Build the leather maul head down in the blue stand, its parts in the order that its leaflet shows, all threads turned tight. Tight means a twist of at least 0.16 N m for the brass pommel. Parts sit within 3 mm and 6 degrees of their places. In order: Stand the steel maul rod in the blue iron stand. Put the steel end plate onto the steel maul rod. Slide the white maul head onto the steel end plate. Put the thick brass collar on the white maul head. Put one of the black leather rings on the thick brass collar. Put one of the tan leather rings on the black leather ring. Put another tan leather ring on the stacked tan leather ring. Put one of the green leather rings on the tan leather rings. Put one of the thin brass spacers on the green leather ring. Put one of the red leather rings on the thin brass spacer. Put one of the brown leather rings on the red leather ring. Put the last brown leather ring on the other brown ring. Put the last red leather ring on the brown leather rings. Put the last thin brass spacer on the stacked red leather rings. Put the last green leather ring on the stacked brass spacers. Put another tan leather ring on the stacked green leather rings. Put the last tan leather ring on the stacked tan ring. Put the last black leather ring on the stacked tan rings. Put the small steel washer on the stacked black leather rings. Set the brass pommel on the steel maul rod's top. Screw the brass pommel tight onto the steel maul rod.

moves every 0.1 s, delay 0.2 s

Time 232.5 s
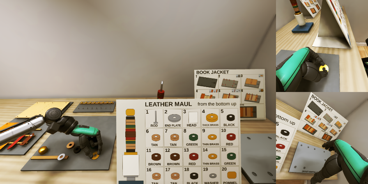C530 R609554299499600500532500595096t515488623i521606624m504606625r487607622l472604602e622534198 L453611318522588458412499452006t515468625i516439626m507456568r490460560l479460555e377561257

L500483500500499500500m500499499l500499499
L500475500500496500500r500499500
L503467502500492500500i501504499l500500501
L509459507501488500500t500497499i500503499
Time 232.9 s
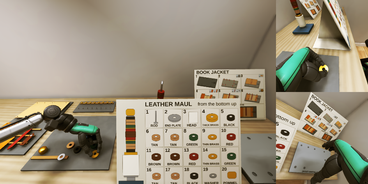C530 R609554299499600500533500595096t515488623i521606624m504606625r487607622l472604602e622534198 L453605318522588459413499451000t515463623i516443624m507456565r490459558l478459552e376559256

L512463510500488500500t500501502i500499502m499501509r500501508l501502507
L509479507t500501502i500499502
Lt500500501i500501501
Lt500496500i500505500
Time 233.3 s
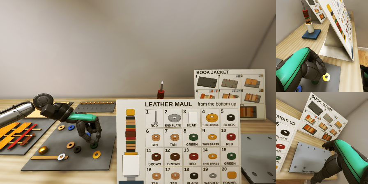C530 R609554299499600500533500595096t515488623i521606624m504606625r487607622l472604602e622534198 L456591321528589463421499439000t515461624i516444625m506457571r490460563l479461557e376556257

Lt500495500i500505500
Lt500505500i500497500
L500499500t500511500i499489500
Lt500516500i499484499
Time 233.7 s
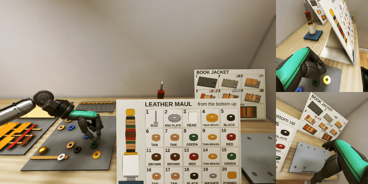C530 R609554299499600500532500595096t515488623i521606624m504606625r487607622l472604602e622534198 L457590321528588463421499439000t515459625i516446626m506457574r490460566l479461560e376556257

Lt500517500i499482499
hold
hold
Lt500502500
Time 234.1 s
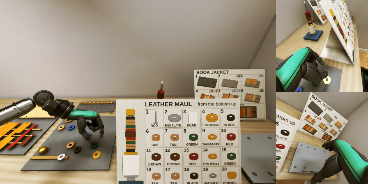C530 R609554299499600500532500595096t515488623i521606624m504606625r487607622l472604602e622534198 L457590321528588463421499439016t515475625i515432626m506456575r490460566l479461560e376556257

hold
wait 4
L500501499
L498507498500503500500
L495514496500507500500
